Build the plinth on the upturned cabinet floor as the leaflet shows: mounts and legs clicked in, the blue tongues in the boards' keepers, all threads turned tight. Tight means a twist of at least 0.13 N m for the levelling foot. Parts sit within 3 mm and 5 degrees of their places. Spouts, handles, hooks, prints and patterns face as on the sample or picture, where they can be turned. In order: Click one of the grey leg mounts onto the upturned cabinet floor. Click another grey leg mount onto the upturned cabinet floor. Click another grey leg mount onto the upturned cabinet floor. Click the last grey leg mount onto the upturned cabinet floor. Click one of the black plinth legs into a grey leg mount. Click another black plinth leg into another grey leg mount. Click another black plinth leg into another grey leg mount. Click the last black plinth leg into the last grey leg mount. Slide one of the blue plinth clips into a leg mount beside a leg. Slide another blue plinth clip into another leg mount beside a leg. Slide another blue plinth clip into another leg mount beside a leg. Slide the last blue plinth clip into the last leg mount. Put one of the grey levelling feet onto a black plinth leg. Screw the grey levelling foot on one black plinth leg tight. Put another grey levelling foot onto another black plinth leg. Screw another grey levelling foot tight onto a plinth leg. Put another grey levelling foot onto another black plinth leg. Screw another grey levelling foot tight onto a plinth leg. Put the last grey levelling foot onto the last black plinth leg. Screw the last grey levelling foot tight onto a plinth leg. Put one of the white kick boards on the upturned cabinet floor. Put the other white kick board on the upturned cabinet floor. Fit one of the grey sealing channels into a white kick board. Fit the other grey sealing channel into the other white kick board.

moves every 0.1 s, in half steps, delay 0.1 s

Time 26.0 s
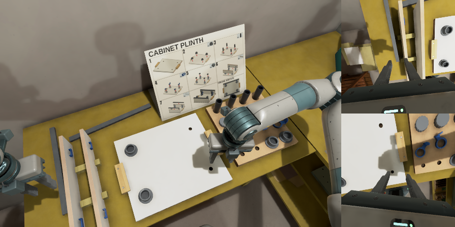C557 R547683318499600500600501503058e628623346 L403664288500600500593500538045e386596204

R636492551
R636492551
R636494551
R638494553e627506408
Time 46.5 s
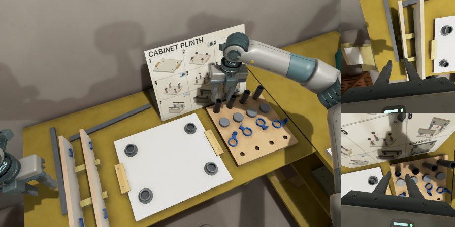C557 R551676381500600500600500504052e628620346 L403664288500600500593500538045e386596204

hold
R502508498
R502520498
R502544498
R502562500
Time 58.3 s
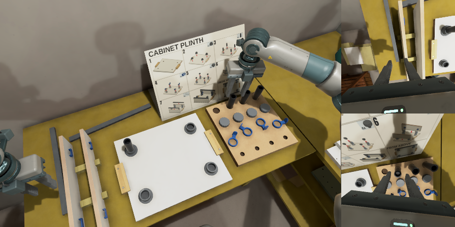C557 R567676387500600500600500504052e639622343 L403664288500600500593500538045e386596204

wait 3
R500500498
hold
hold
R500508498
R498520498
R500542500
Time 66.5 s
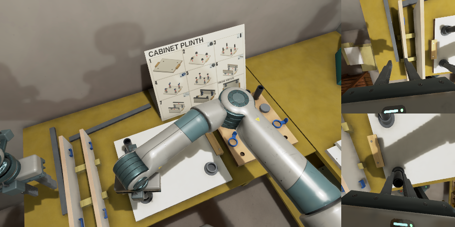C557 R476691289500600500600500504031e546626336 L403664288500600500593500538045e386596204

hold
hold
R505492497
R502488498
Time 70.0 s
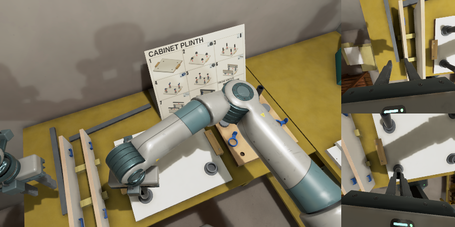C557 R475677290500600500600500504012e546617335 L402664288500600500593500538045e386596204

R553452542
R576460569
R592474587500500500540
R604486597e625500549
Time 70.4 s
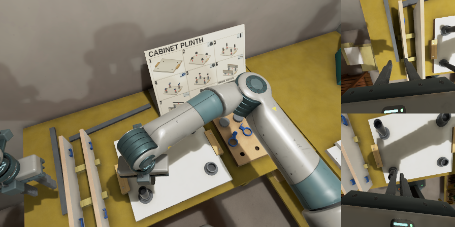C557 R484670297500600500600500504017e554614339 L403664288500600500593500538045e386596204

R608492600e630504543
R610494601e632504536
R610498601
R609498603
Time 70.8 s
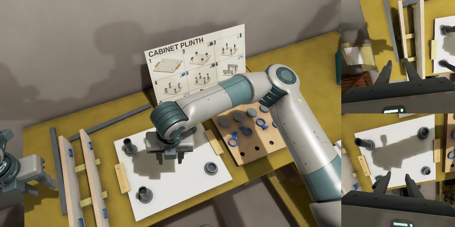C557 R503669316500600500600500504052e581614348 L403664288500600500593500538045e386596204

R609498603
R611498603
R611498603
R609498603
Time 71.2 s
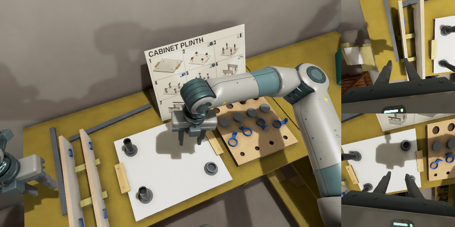C557 R518669331500600500600500504052e597616350 L403664288500600500593500538045e386596204

R609498603
R609498603
R609498603e606508481
R611498603
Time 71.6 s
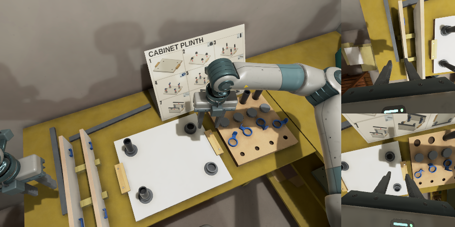C557 R536669348500600500600500504052e617619349 L403664288500600500593500538045e386596204

R611498603
R612498601
R610498601
R609500603
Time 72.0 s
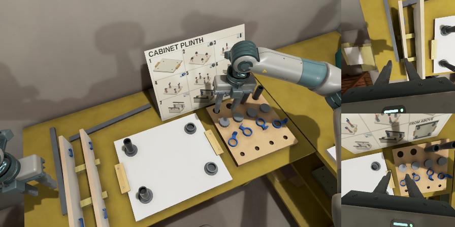C557 R554668365500600499600500504052e632620345 L403664288500600500593500538045e386596204

R609500603
R609504603
R606508598
R594518587e530504486
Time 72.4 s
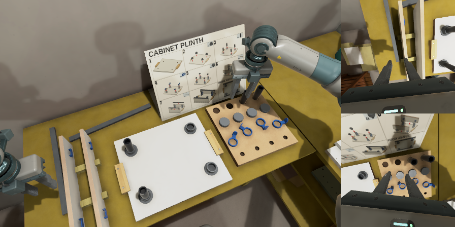C557 R571669382500600499600500504052e642622341 L403664288500600500593500538045e386596204

R576528569
R550532545
R524534521
R509524508
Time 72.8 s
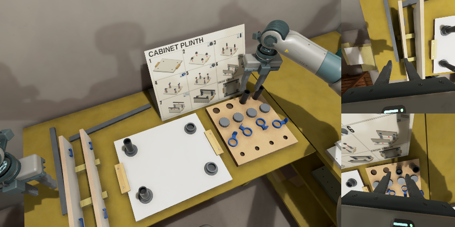C557 R583673393500600499600500504052e647623339 L403664288500600500593500538045e386596204

hold
hold
hold
hold
R500508498
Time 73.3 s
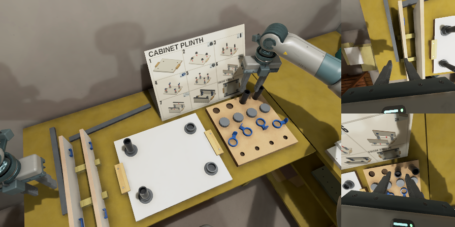C557 R583676394500600500600500504052e647624339 L403664288500600500593500538045e386596204

R500520498
R500542498
R500562498
R500570498
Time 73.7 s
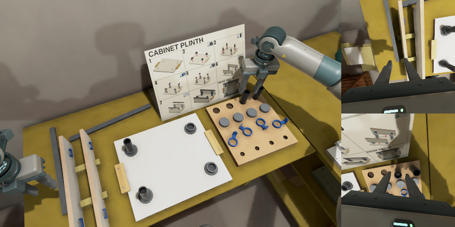C557 R583682394500600500600500504052e647627339 L403664288500600500593500538045e386596204

R500566498
R500552498
R501536496
R500520498
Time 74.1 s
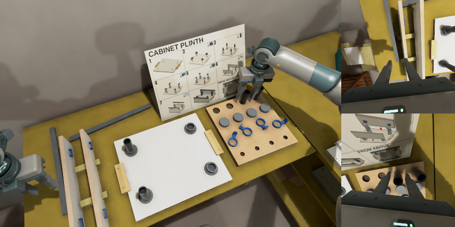C557 R583691394500600500600500504052e648630339 L403664288500600500593500538045e386596204

hold
hold
R502500498500500500460
R502498498500500500460
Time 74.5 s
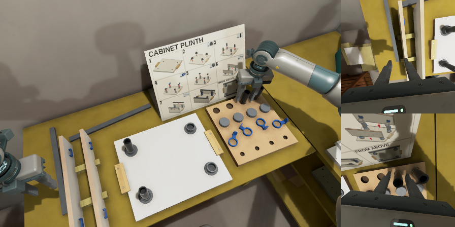C557 R583693394500600500600500504049e648632339 L403664288500600500593500538045e386596204

R500498498500500500466
hold
R500498498
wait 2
R500486498
R499472496
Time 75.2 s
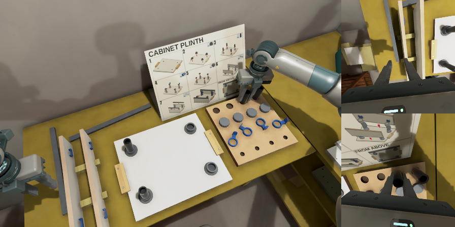C557 R583692394500600500600500504028e648632339 L403664288500600500593500538045e386596204

R486456489
R468448479
R436450462
R409458448
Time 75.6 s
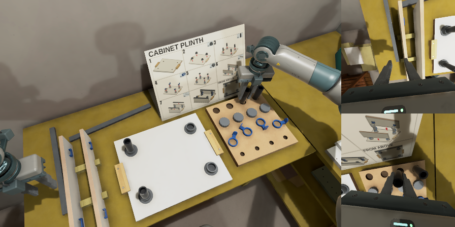C557 R580686392500600500600500504028e647630339 L403664288500600500593500538045e386596204

R387468436
R379474432e426488530
R376480429e418488530
R374484429e412488529
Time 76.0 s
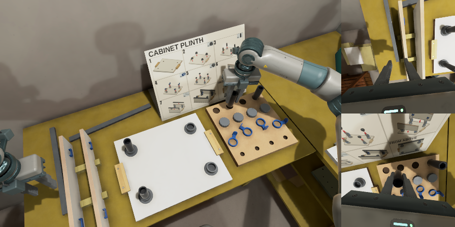C557 R562681382501600500600499504028e638627343 L403664288500600500593500538045e386596204

R374488427
R374488427
R374490427
R376494429
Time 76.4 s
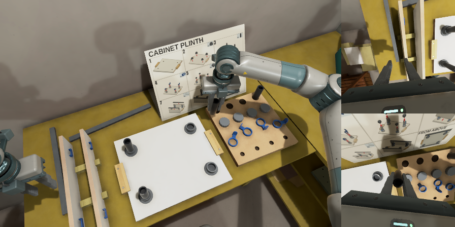C557 R541679371501600500600499504028e624625347 L403664288500600500593500538045e386595204

R387504436
R405514445
R436524462
R466526479
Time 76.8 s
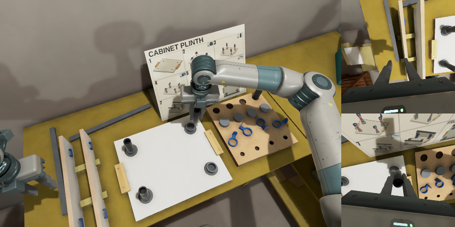C557 R523680361501600500600499504028e608625350 L403664288500600500593500538045e386595204

R490520490
R499510496
hold
hold
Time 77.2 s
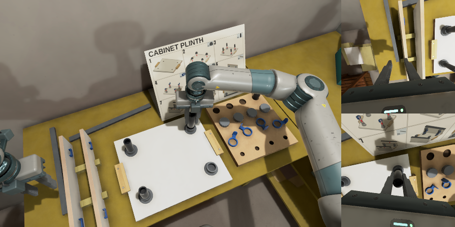C557 R520684359500600500600500504028e604628350 L403664288500600500593500538045e386595204

hold
R502504498
R504510499
R504518499
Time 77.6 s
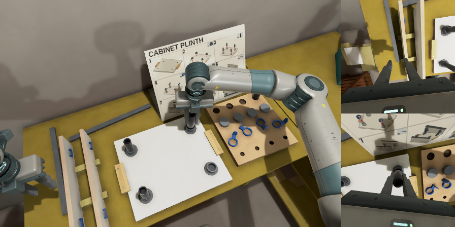C557 R520684359500600500600500504028e604628350 L403664288500600500593500538045e386595204

R502520498
R502522498
R502522498
R502522498
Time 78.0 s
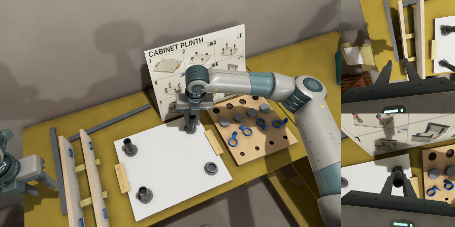C557 R520688359500600500600500504028e604630350 L403664288500600500593500538045e386595204

R502520498
hold
hold
hold
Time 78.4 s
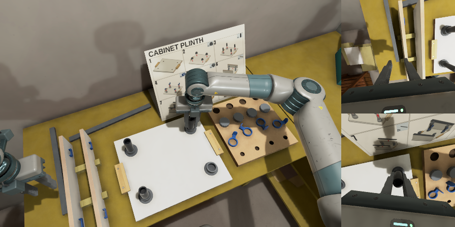C557 R520691359500600500600500504028e604632350 L403664288500600500593500538045e386595204

R502500498500500502513
R502496498
R502484498
R502466498
R502440498
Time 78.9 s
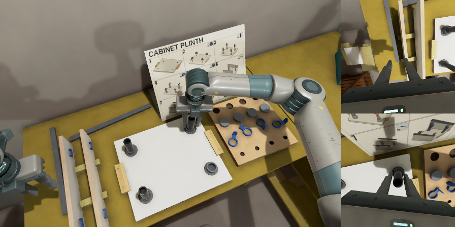C557 R520690359500600500600500504041e605632350 L403664288500600500593500538045e386595204

R502420498
R502420500
R502436498
R502460498
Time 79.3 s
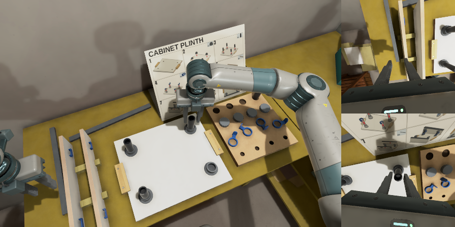C557 R520680359499600500600501504041e604626350 L403664288500600500593500538045e386595204

hold
hold
R502498500500500500472
hold
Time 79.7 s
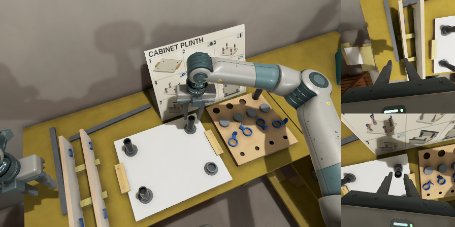C557 R520675359500600500600500504041e604623350 L403664288500600500593500538045e386595204

hold
hold
R504500499
R504508499
R502518498
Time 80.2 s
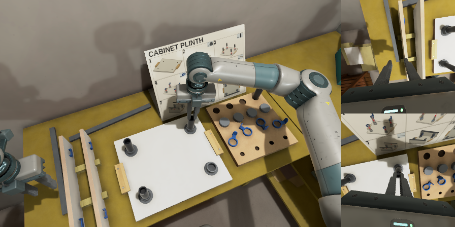C557 R520675359500600500600500504013e604623350 L403664288500600500593500538045e386595204

R502530498
R502536498
R502540498
R502548498
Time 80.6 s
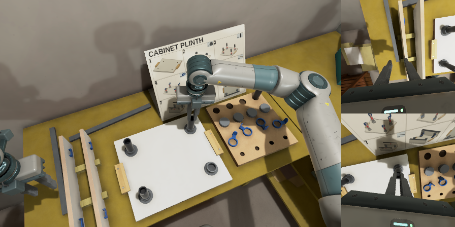C557 R520677359499600500600501504013e604625350 L403664288500600500593500538045e386595204

R502550498
hold
hold
hold
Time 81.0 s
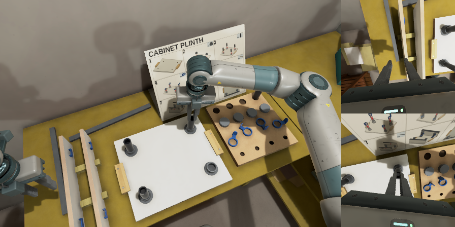C557 R520677359500600501600500504013e603625350 L403664287500600500593500538045e386595205

hold
R502556498
R502562498e504526501
hold
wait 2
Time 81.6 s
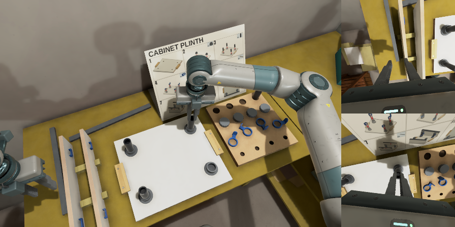C557 R520677359500600501600500504013e603624350 L403664287500600501593500538045e386596205

hold
R502570498
R502574498
R502576498
R501502504500500500500 L501502504
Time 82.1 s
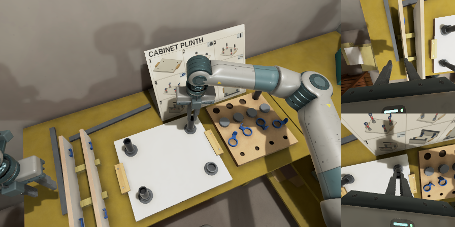C557 R520677359500600501600500504013e603624350 L403663287500600501593500538045e386596205

hold
hold
hold
hold
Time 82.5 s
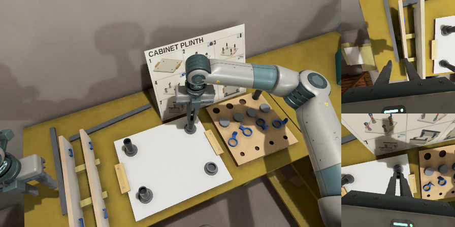C557 R520677359500600500600500504012e603624350 L403664288500600500593500538045e386596205

hold
hold
R502492500502500502500
R505480503
R524468511
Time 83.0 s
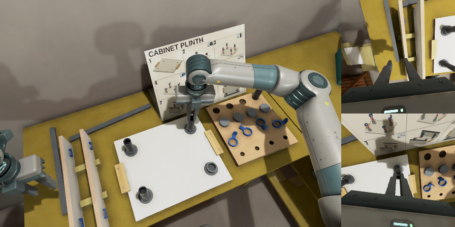C557 R520677360500600500600500504013e603624350 L403664288500600500593500538045e386596204

R547460520 L502498498
R579464535
R602472548500500500540
R617484555
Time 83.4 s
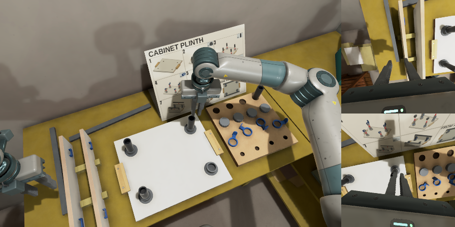C557 R526672363499600501600501504013e609621350 L403664288500600500593500538045e386596204

R623492558
R624496561
R624498561
R625498559
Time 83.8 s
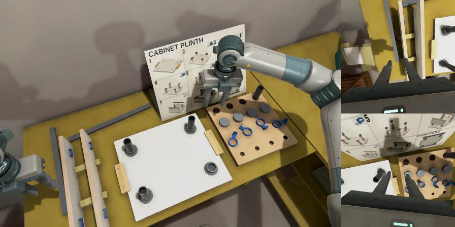C557 R545670372499600501600501504053e625621347 L403664288500600500593500538045e386596204

R623498558
R624498561
R624498561e569498472
R624500561
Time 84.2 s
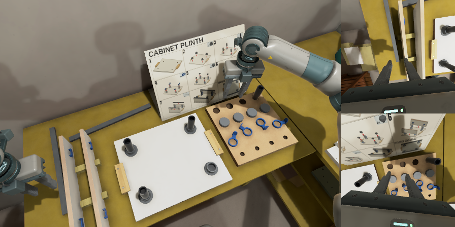C557 R565669382499600500600501504053e638622343 L403664288500600500593500538045e386596204

R623502558
R621506558
R617510557502502498500
R600520548
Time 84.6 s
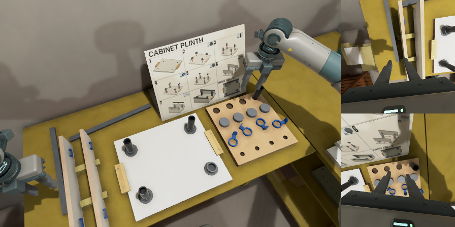C557 R585670392499600500600501504053e649622338 L403664288500600500593500538045e386595204

R578528537
R548532522
R524530511
R508522502500500500500
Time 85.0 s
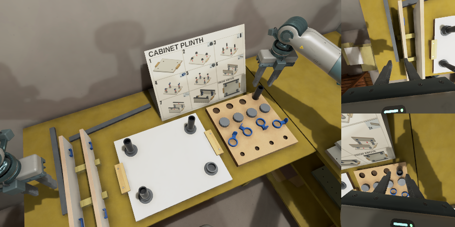C557 R599674399499600501600501503053e654624336 L403664288500600500593500538045e386595204

hold
hold
hold
hold
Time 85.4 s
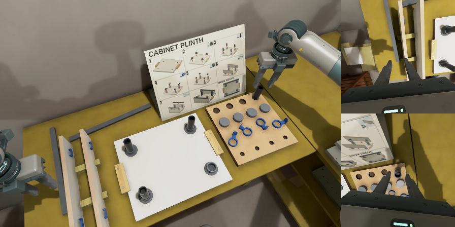C557 R600677400499600501600501503053e654625335 L403664288500600500593500538045e386595204

R500508498
R498518498498500498500
R498540498
R498558498
R500566498
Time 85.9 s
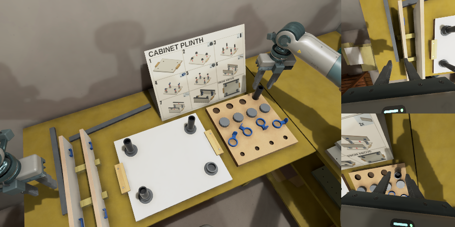C557 R599680400500600500600500503053e654626335 L403664288500600500593500538045e386595204

R500562498
R500548498
R500534498
R500518498
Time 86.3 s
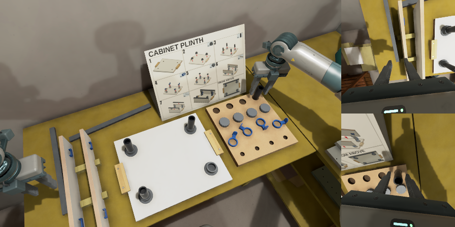C557 R599691400500600500600500503053e654631335 L403664288500600500593500538045e386595204

R500508498
hold
R500500498500500500460
R500498498500500500460
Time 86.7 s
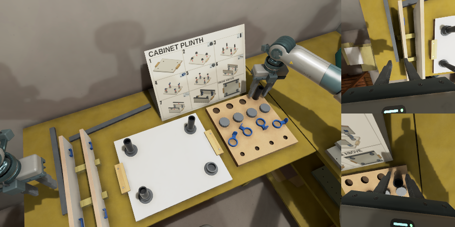C557 R599693400500600500600500503053e654632335 L403664288500600500593500538045e386595204

R500498498500500500460
hold
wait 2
R500486498
R499470496
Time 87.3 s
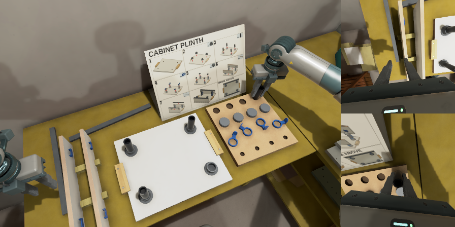C557 R599693400500600500600500503028e654632335 L403664288500600500593500538045e386595204

R493446486
R481428472
R463426443
R443436419e503474496
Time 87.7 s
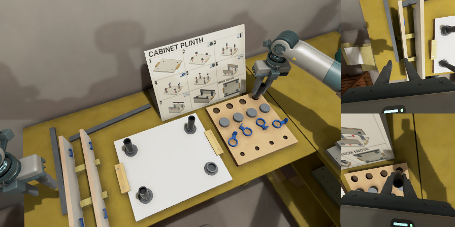C557 R597684397500600500600500503028e655629335 L403664288500600500593500538045e386595204

R429454397
R421472388
R418484383
R417492380
